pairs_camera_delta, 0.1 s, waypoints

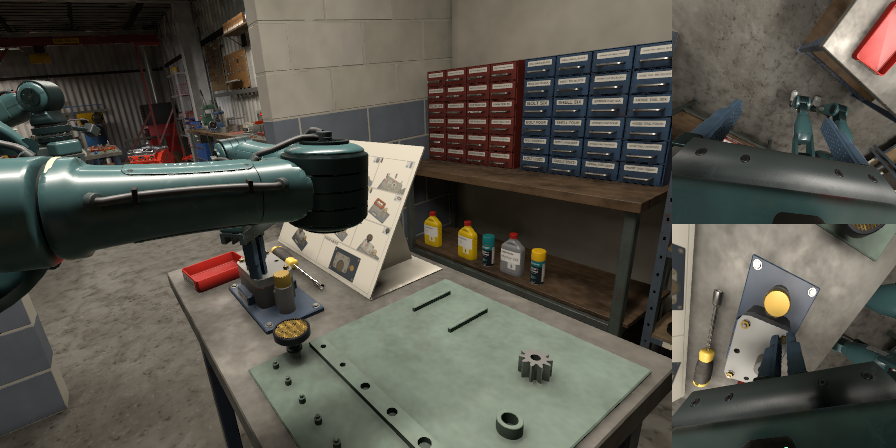R -142 84 710, 11 94 33, -35 34 -87, 9. L -566 -57 842, 10 94 32, 81 11 -57, 110. Base. Camera 376, -10 -94 -33

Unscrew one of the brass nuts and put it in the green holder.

R: position x=+0 y=-1 z=+0 rotation rx=-3.2 ry=-28.7 rz=-9.9 grip=-9 | L: position x=+0 y=+0 z=+0 | base forward=+0 left=+0 turn_left=+0.0
